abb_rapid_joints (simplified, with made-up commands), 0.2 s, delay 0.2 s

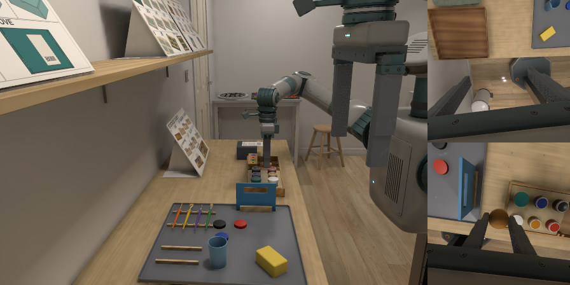R joints 130 68 -118 133 -74 86 66, 422 -343 163, 1 1 -100, -9 -100 -1, 44. L joints 164 55 -122 100 134 -115 42, 395 395 477, 0 0 -100, 0 -100 0, 128. Torso joints 605. Base. Camera 594 861 627, 3 -95 -30, -100 -2 -4
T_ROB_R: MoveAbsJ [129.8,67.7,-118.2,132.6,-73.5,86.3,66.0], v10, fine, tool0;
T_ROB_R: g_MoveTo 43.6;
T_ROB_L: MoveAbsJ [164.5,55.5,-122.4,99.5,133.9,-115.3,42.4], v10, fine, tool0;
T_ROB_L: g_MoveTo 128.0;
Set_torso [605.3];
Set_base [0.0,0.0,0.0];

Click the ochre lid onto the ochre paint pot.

T_ROB_R: MoveAbsJ [129.6,87.8,-119.4,131.5,-82.1,96.8,50.0], v500, fine, tool0;
T_ROB_R: g_MoveTo 33.6;
T_ROB_L: MoveAbsJ [164.4,55.4,-122.4,99.5,133.8,-115.3,42.3], v10, fine, tool0;
